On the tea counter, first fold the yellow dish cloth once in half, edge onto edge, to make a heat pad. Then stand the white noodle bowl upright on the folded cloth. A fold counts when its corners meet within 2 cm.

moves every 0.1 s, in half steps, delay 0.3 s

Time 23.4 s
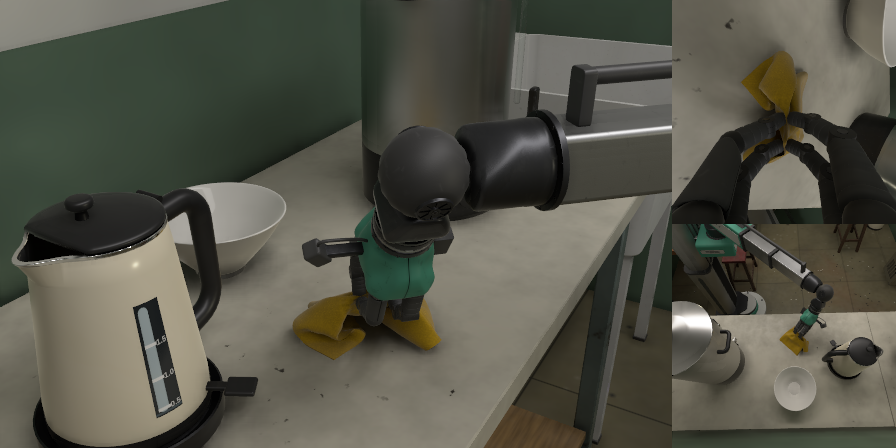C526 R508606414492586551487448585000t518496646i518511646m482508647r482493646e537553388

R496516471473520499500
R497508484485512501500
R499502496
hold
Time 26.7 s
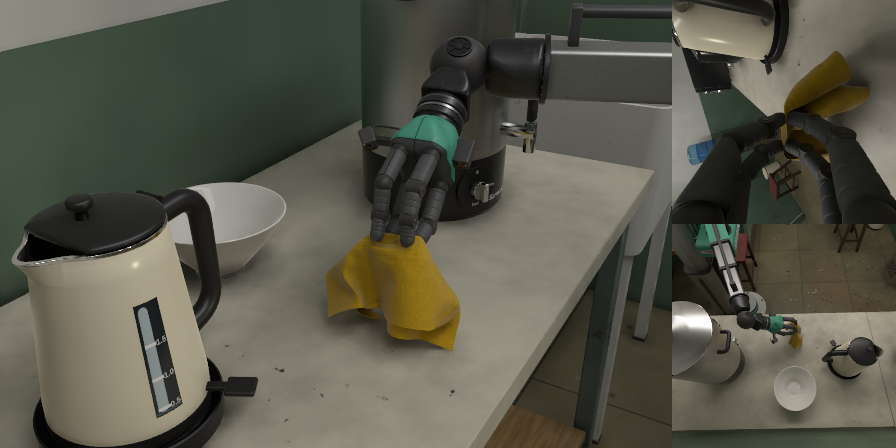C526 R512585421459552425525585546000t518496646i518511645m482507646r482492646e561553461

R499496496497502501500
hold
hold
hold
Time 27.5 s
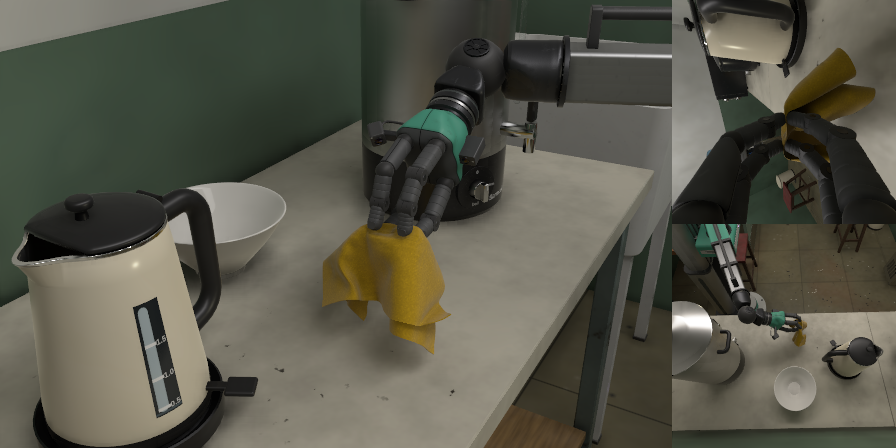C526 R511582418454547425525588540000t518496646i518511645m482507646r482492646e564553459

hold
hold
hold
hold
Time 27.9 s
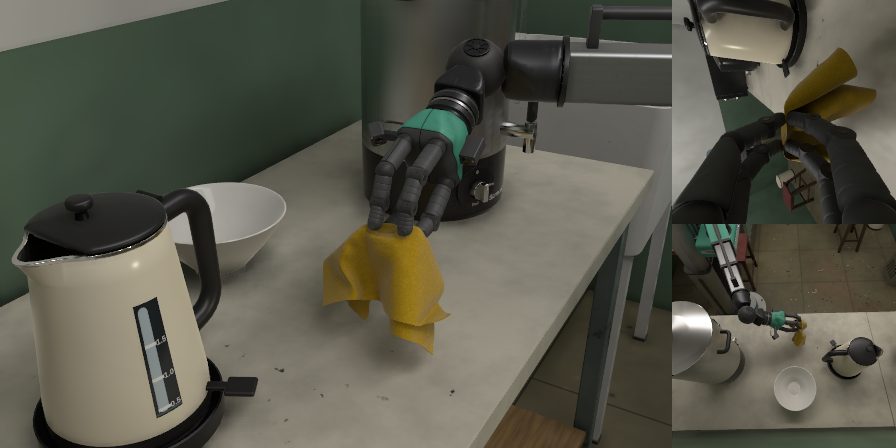C526 R511582418454547425525588540000t518496646i518511645m482507646r482492646e564553459

hold
hold
hold
hold
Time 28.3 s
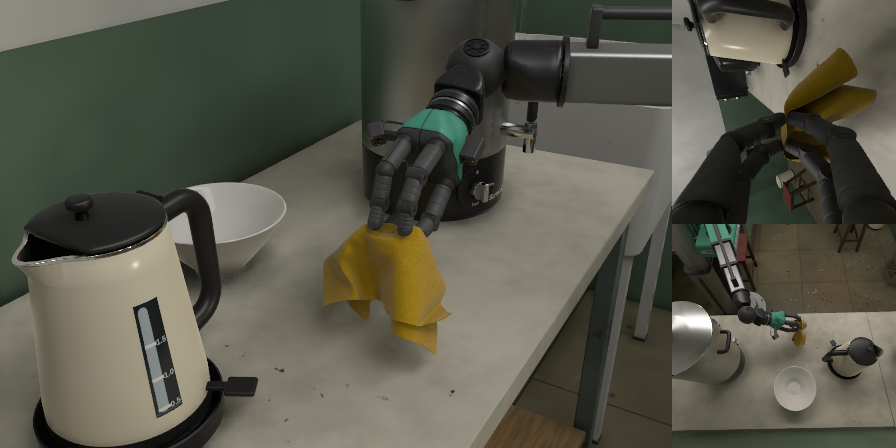C526 R511582418454547425525588540000t518496646i518511645m482507646r482492646e564553459

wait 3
R507508511503502499500
R514516520508502496500
R522524529513502492500
R524530534517502489500
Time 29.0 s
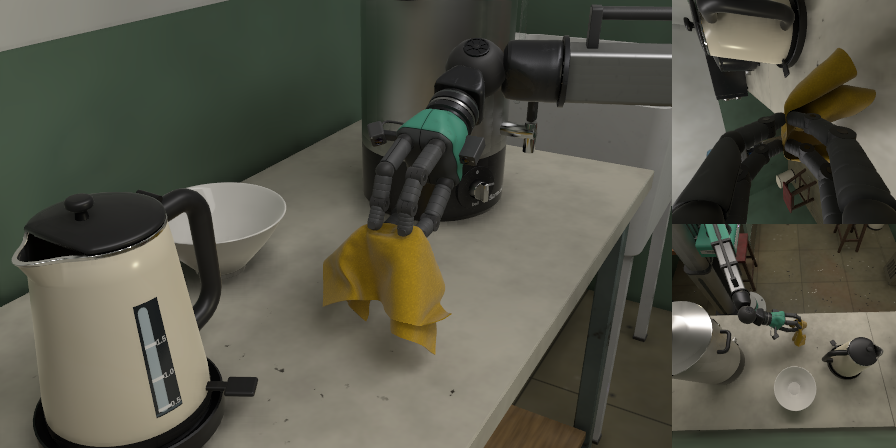C526 R512583419454548425525588540000t518496646i518511645m482507646r482492646e565553459

R525532537517502489500
R524536534517500489500
R524536534519500488500
R524536534519500488500
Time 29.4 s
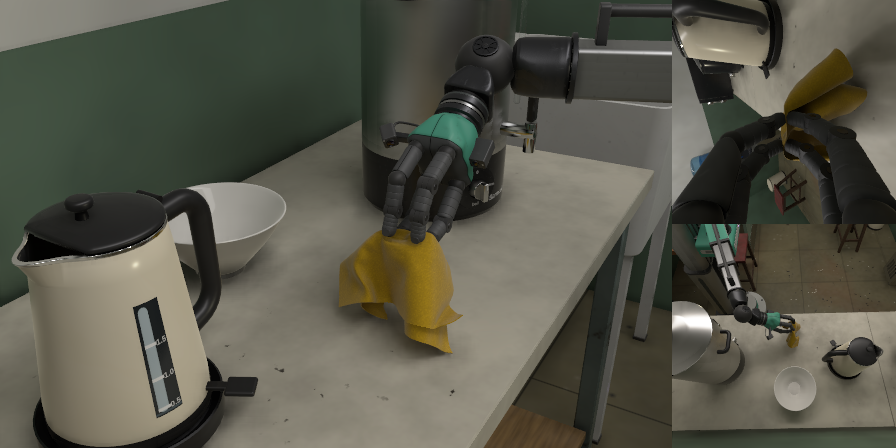C526 R517589426456559432532581549000t518496646i518511645m482507646r482492646e568553462

R526536535520500486500
R526534535520500486500
R520526528517500489500
R514518520513500492500
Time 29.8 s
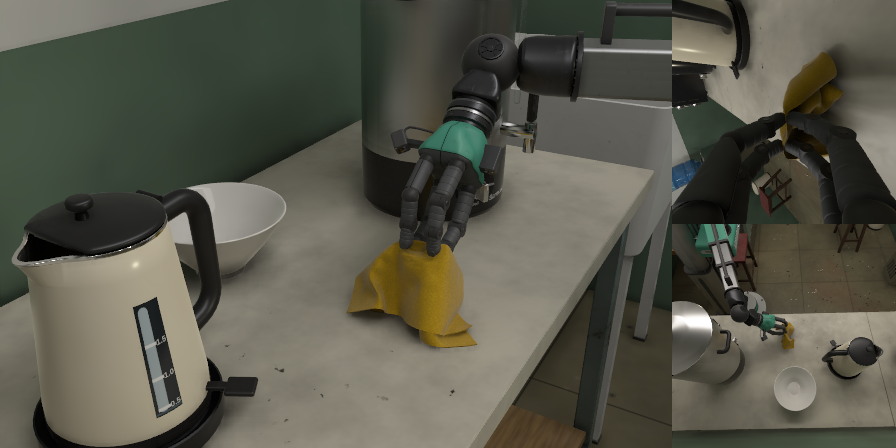C526 R523597434463571441539570560000t518496646i518511645m482507646r482493646e570553464

R507510509
hold
R500502500
hold
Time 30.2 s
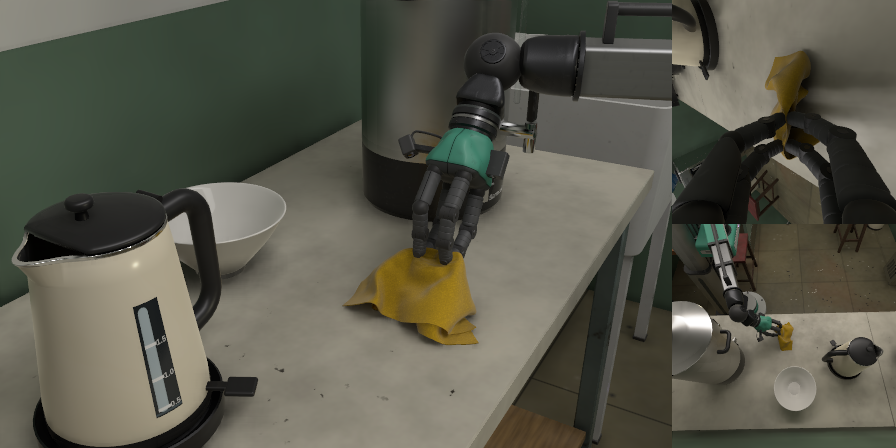C526 R526601439467579448542562566000t518496646i518511645m482507646r482493646e570553464

hold
R496502494500500500500
R490504486503500499500
R485508478505500498500
R480508472506500496500
R479514469509500493500
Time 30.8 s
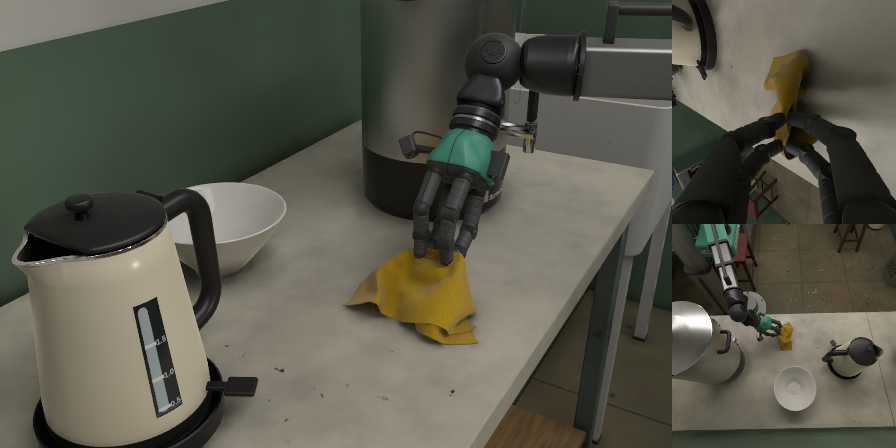C526 R525602438467579448543561567000t518496646i518511645m482507646r482493646e569553463

R480518472513500492500
R483522475519500490500
R488526481522500487500
R492526487523500483500
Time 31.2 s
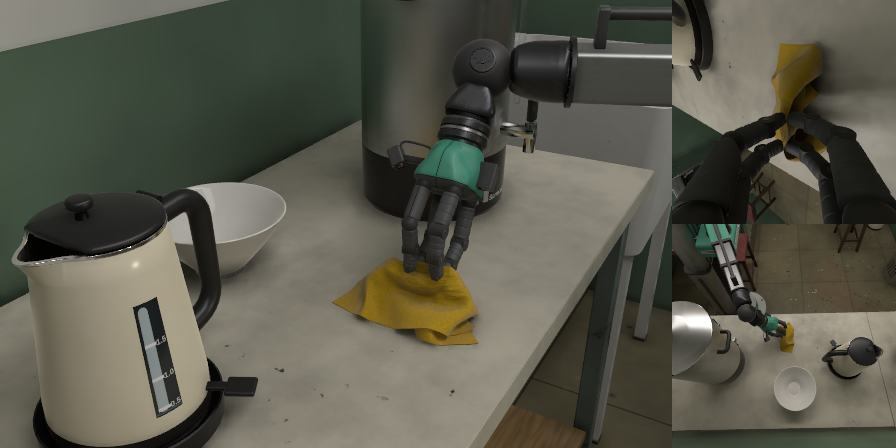C526 R521604432471583453545555570000t518496646i518511645m482507646r482493646e563553454

R496524494525500483500
R499518497522500487500
R500512500517500489500
R500506500511500493500
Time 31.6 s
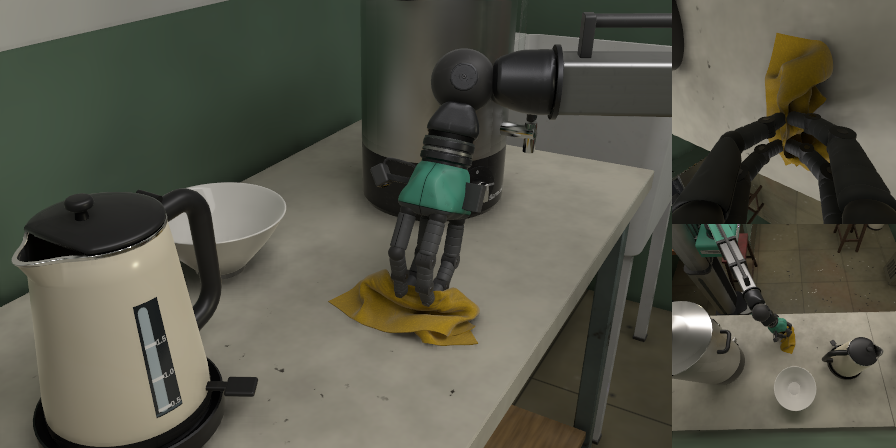C526 R519610429480593468550538578000t518496646i518511645m482507646r482493646e556553444

hold
hold
hold
R510500495
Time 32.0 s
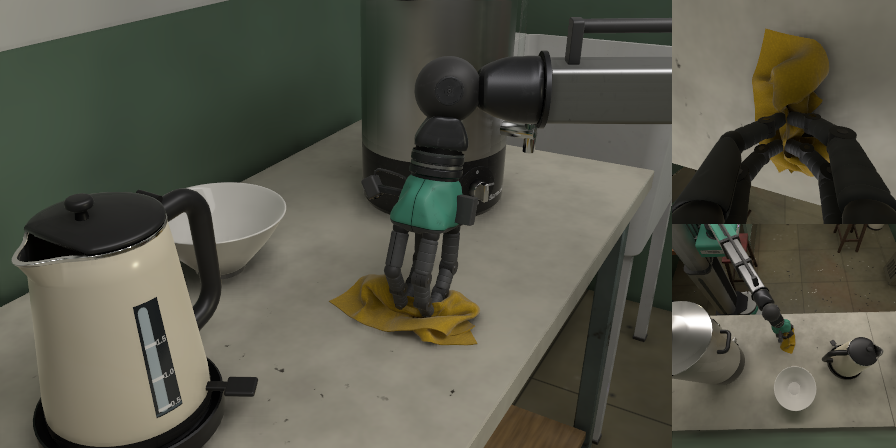C526 R519612429486597478552526582000t518496646i518511645m482507646r482493646e553553440

R520500490497500501500
R529498485
R535498481495500502500
R537496479495500502500
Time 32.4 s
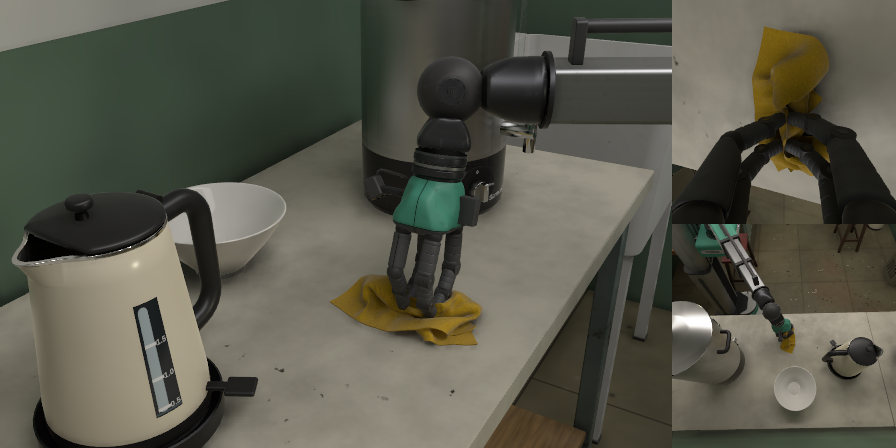C526 R522612428486596478552527581000t518496646i518511645m482507646r482493646e555553439

R538498482497500503500
R538498482497500503500
R538498484
R531498490497500501500
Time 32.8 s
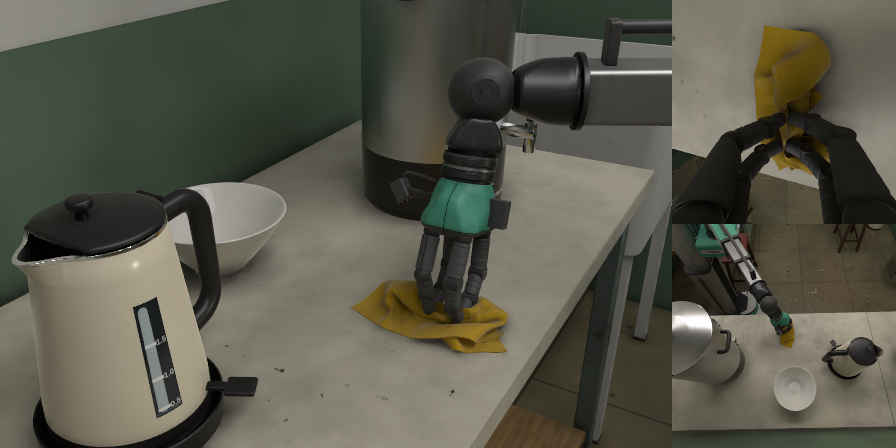C526 R529612424484595475551530581000t518496646i518511645m482507646r482493646e564553437

R522498493
R512498496498500499500
hold
hold
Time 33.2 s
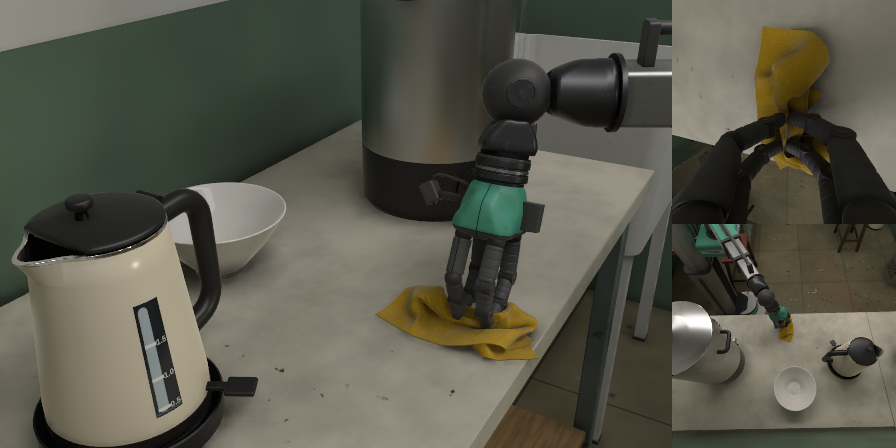C526 R536611421482595473551532580000t518496646i518511645m482507646r482493646e572553436

Rt501523485i500467480m500466477r500534478
R500500500500500500500t501509493i500481490m500481488r500519488
R500498500t501481501i500511501m500513500r500487500
R500498500499500502500t501462501i500533502m500536501r500464501
R500498500497500503500t501462502i500540502m500541501r500459501
R500496500492500504500t500474499i500529500m500531500r500469500
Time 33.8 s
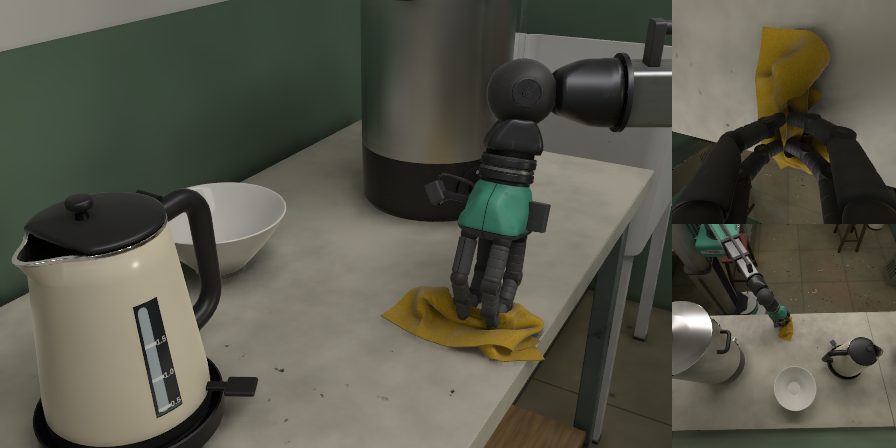C526 R537611421483595472551533580000t518494646i518510645m482508646r482492646e572553436

R499490502489500507500t500490499i500512499m500519498r500487499
R501484503483500511500i500507500m500514499r500497500
R501476503478500515500i500504500m500511499
R501468503472500518500i500501500
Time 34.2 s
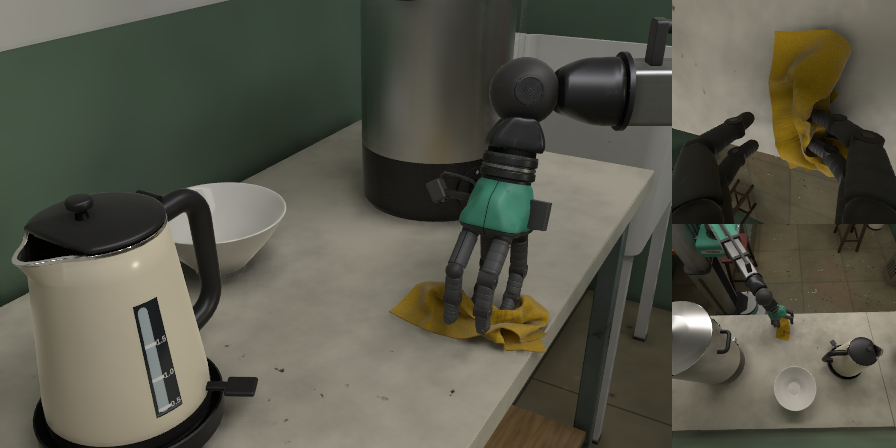C526 R537610421481593469550537578073t519455647i518543647m482541646r482455647e574553438

R501464503470500519500i500499500m500499501
R499462502474498518500m500495501
R492474499492482523500m500494501
R482490496511464529500
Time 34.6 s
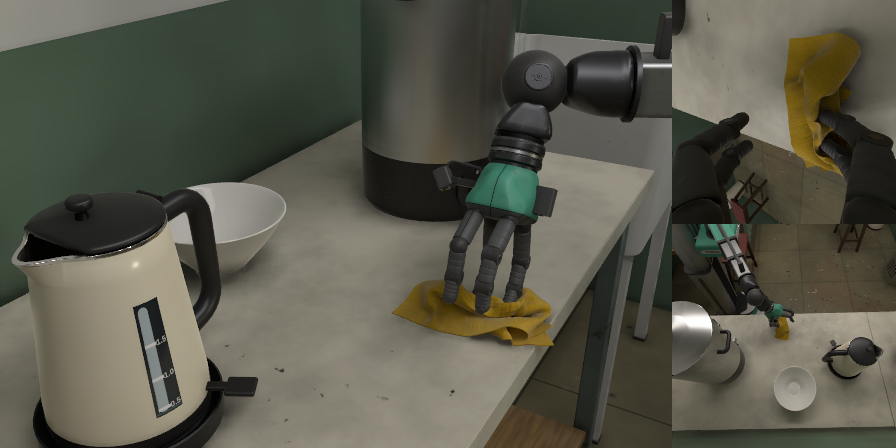C526 R537604421471583453545555570078t519454647i518548647m482553645r482453647e580553447

R475502493523448536500
R470508494532440541500
R469510493536438543500m500499500
R470510494536436543500
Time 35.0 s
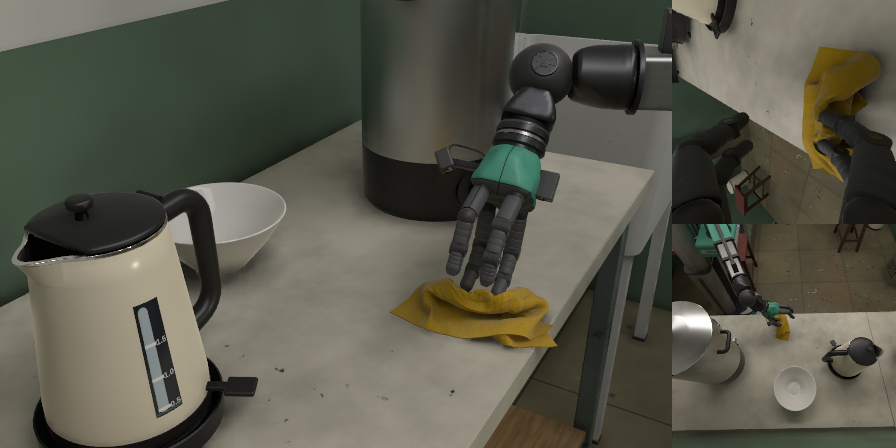C526 R534600420465576445519563575077t519454647i518547647m482548646r482453647e579553449

R472508494536438541500
R473506492535442538500
R475504493530448534500
R478502496525456530500
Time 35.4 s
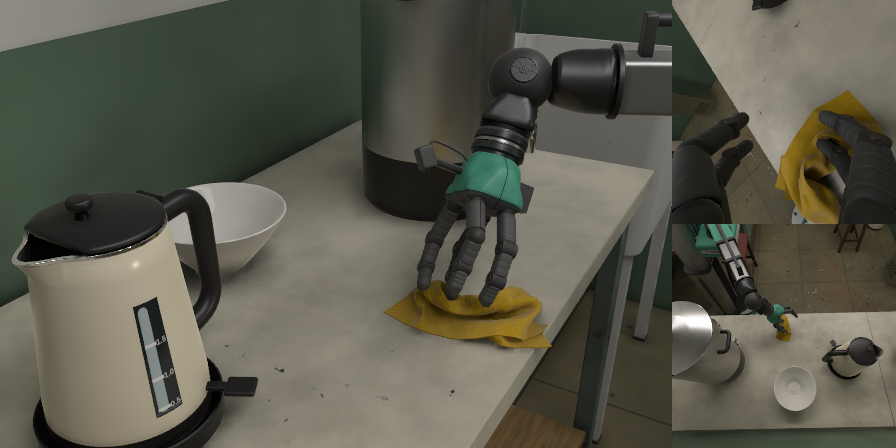C526 R527602419466579449463538585078t519453647i518547647m482547646r482453647e572553446

R484502496519466524500
R491502497514476515500
R494502498506488508500
R498500499
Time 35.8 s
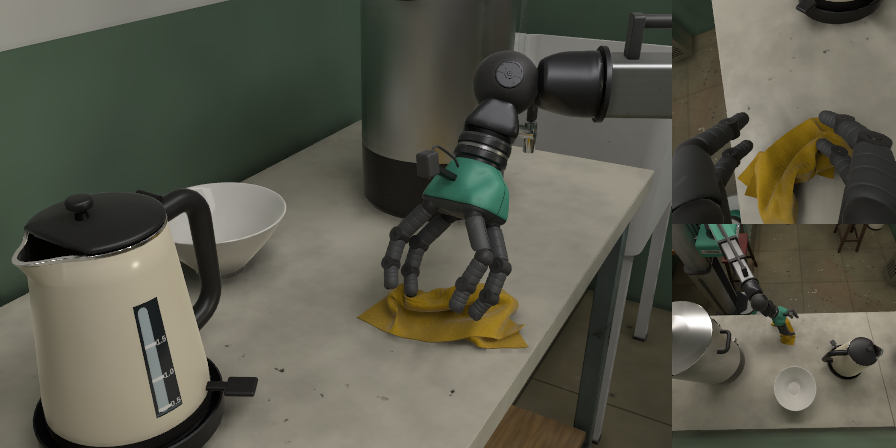C526 R522603418464581454428507569078t519453647i518547647m482547646r482453647e569553443

hold
hold
R495508502508496496500
R490518503516488491500
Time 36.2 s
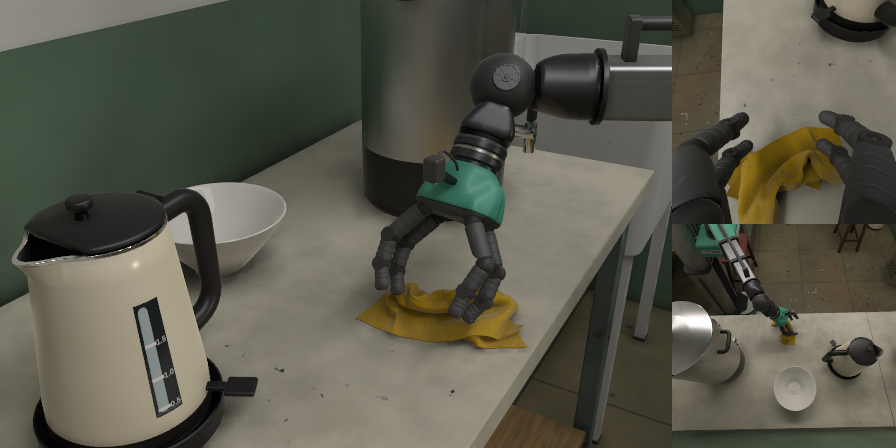C526 R521603417463581454423500563078t519453647i518547647m482547646r482453647e569553442

R487526502520484486500
R485528501522482485500
R482528502525480483500
R484524503527480484500
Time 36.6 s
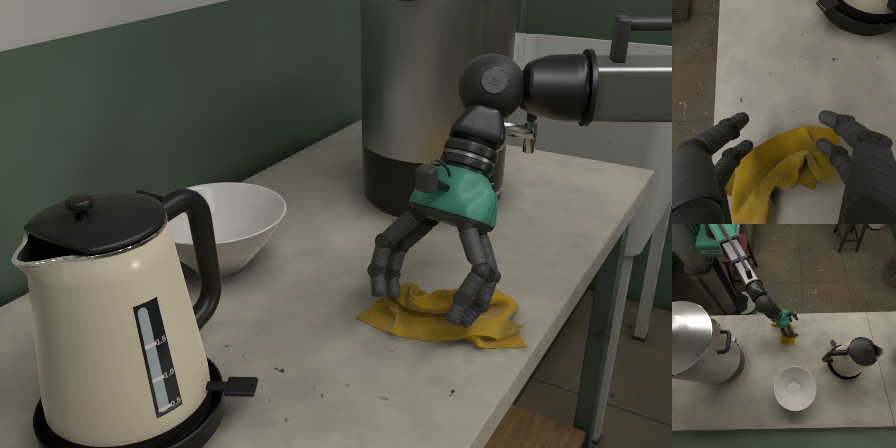C526 R520607418471587460418499558078t519453647i518547647m482547646r482453647e562553440

R487516502522482487500
R491510501515488488500
R496506501508494494500
hold
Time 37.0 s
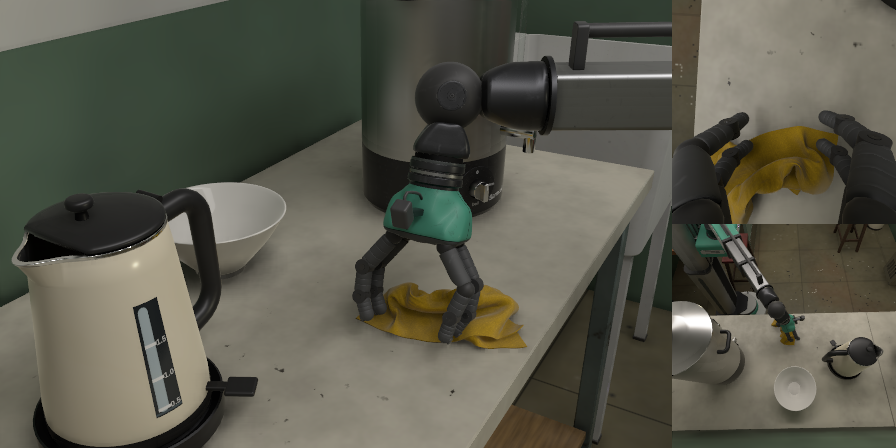C526 R517612419486595473411499545078t519453647i518547647m482547646r482453647e550553434

hold
hold
hold
hold
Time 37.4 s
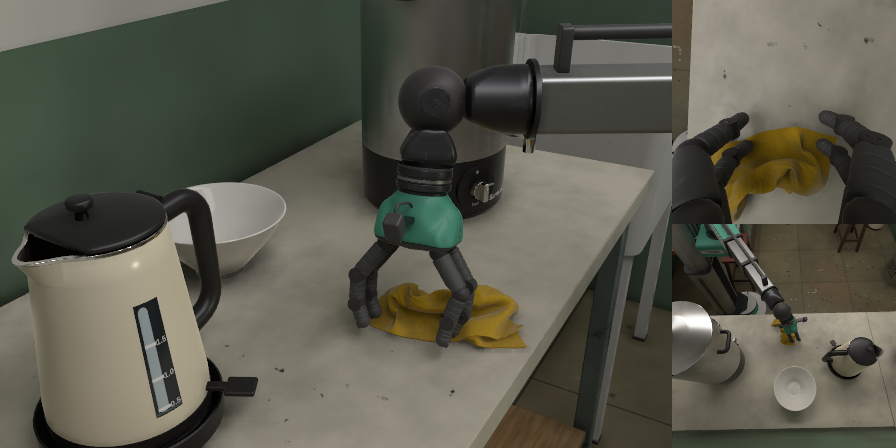C526 R516613419489597477409500542078t519453647i518547647m482547646r482453647e548553432

R500502500
R500506500
R500508500
R500508500
R500500500
hold
Rm500498501
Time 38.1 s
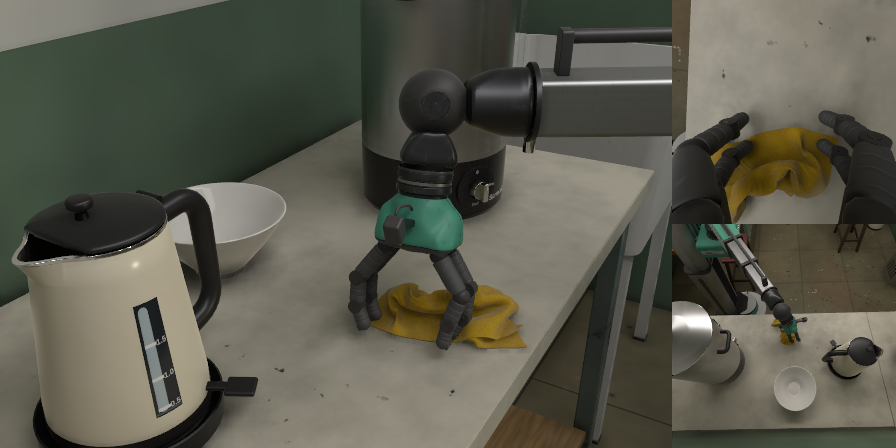C526 R516614419489597477410500543078t519453647i518547647m482548646r482454646e548555432

hold
hold
R500500500500510500500m500498501
R502500501500520500500
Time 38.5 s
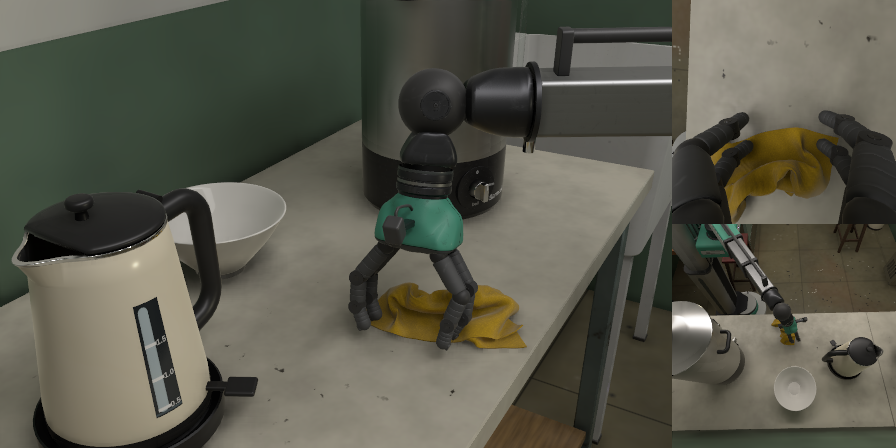C526 R516613419489597477410500543078t519453647i518547647m482547646r482454646e548554432

R504500501500528500500
R506500502500534500500
R506500502498538499500
R506500502498540499500r500499501
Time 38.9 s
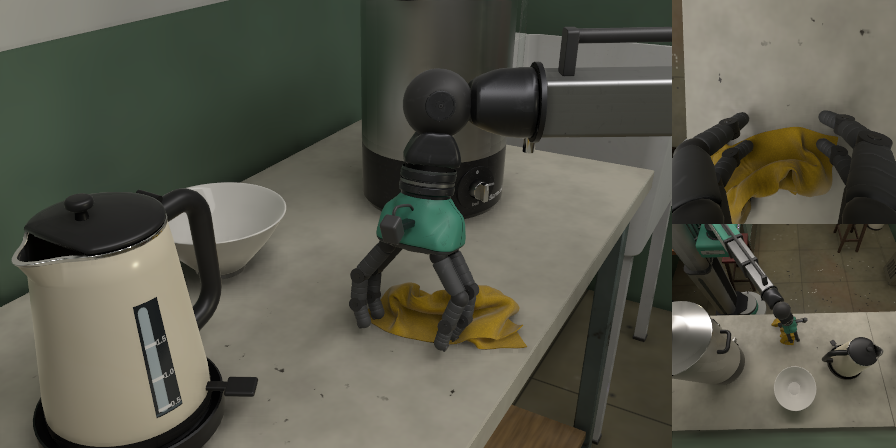C526 R517613419486597479416500554078t519453647i518547647m482547647r482454647e550554431

R505500504500540500500
R505500504500538500500m500497500r500499500
R503500503497538501500r500498500
R504500501497540501500m500498500
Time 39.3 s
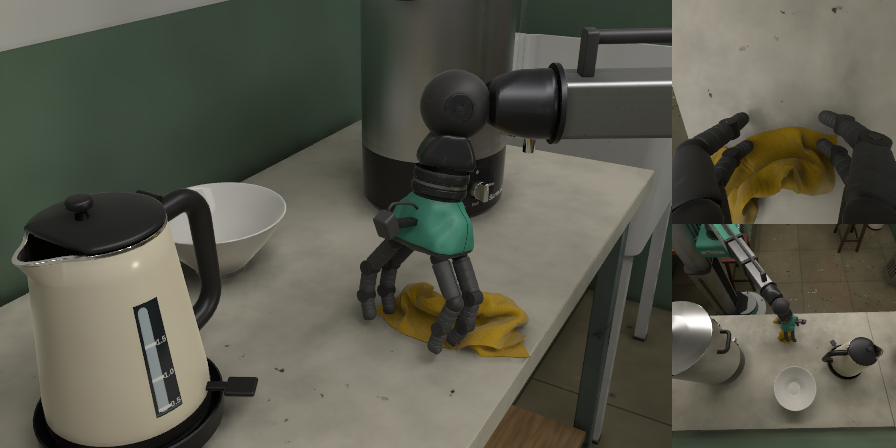C526 R518613420481597483434500575078t519453647i518547647m482547647r482455647e554554429

R506500502500540500500
R508500503500538500500
R508500503500538500500
R507500505500538500500m500500501
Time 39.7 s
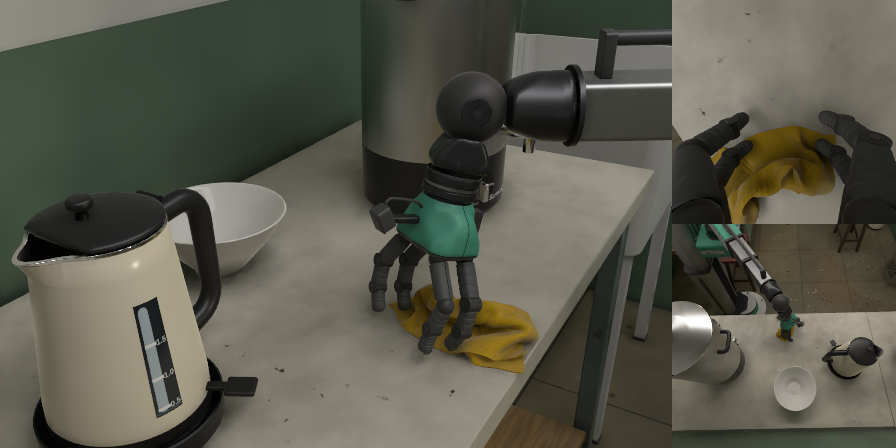C526 R519613421477597489458500591078t519453647i518547647m482545647r482453647e558554427

R507500505500538500500m500501500
R507500505500538500500
R508500503500540500500
R508500503499540502500
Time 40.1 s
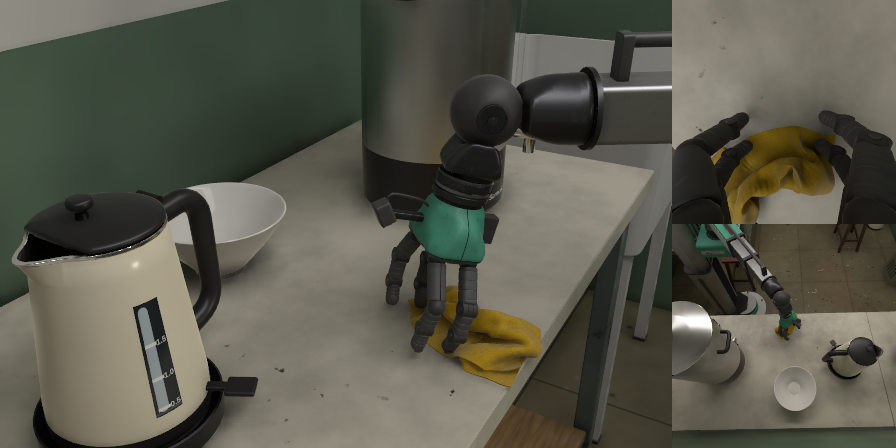C526 R520613422475597496484500599078t519453647i518547647m482545647r482453646e561554424

R508500503499538502500
R509500505500538500500
R509500503500538500500
R509500503500538500500
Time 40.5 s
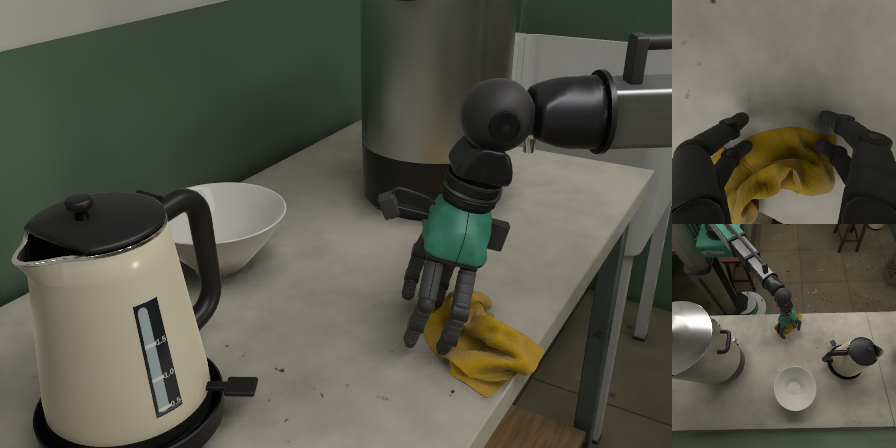C526 R522613423474597503513500599078t519453647i518547647m482546647r482453647e563554421

R509500503500538500500r500501501
R509500503500538500500
R508500503500532500500
R506500502500522500500r500502500
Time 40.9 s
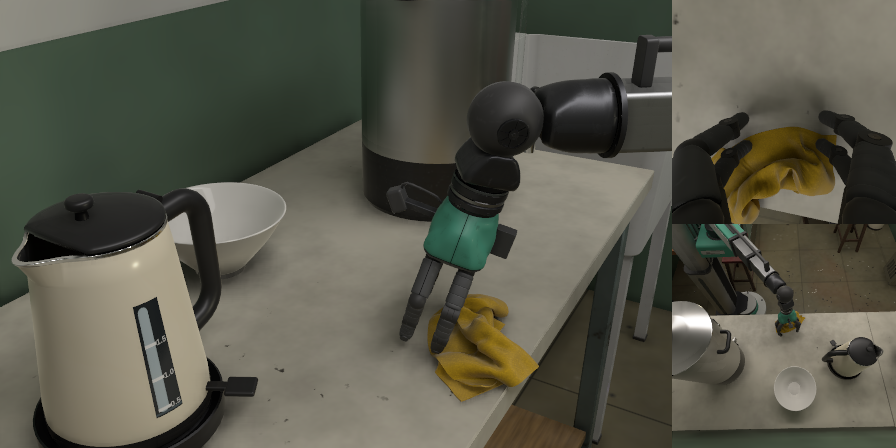C526 R524613424476597510540500592078t519453647i518547647m482546646r482452647e564554418

R503500503500512500500
hold
Rr500502500
Rm500501501
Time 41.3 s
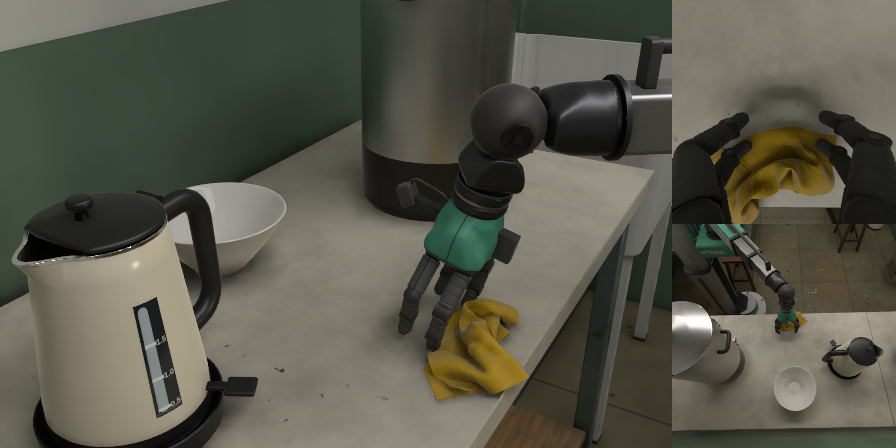C526 R526613425478597514555500584078t519453647i518547647m482546646r482453647e564554417

hold
Rm500502501
R498502499
Rm500502500
Rm500502500
Rm500502500
hold
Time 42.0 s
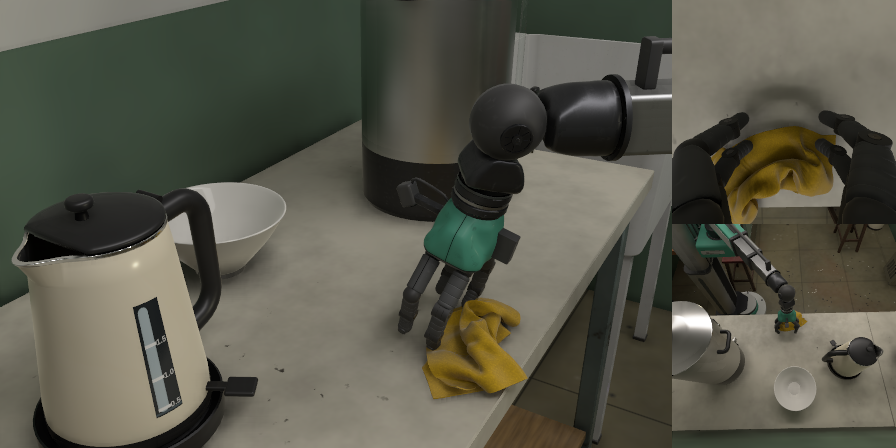C526 R526613425479597514555500583078t519453647i518547647m482546647r482454647e563554417

Rm500502501
R500500500
R508500494
R517500489
R526500482m500502501
R531500477
R536500477
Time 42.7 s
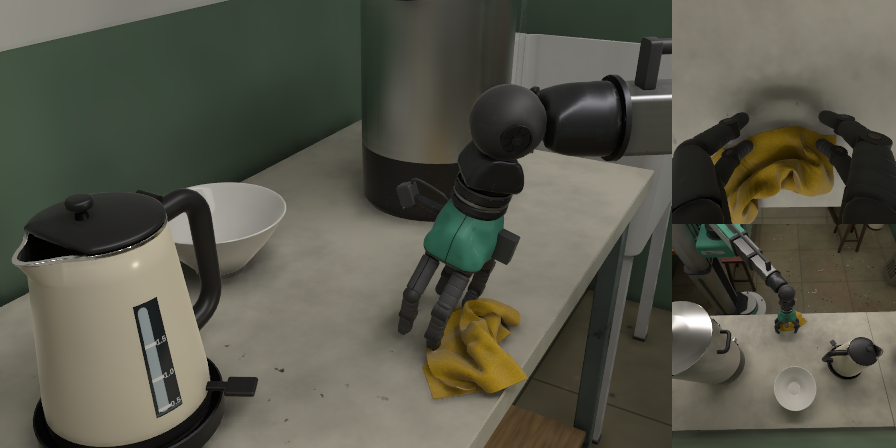C526 R527613424478597514555500584078t519453647i518547647m482547646r482454646e565554416

R536502477m500499501
R536502477
R534502476m500498501
R528502480m500497501r500500501
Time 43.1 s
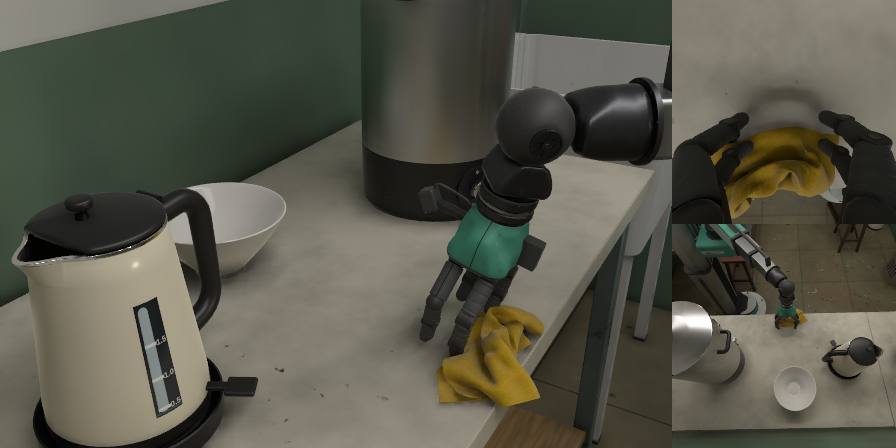C526 R533613420478597514555500583078t519453647i518547647m482549647r482454646e572554412

R521502484
R512502490m500496501
hold
Rr500500501
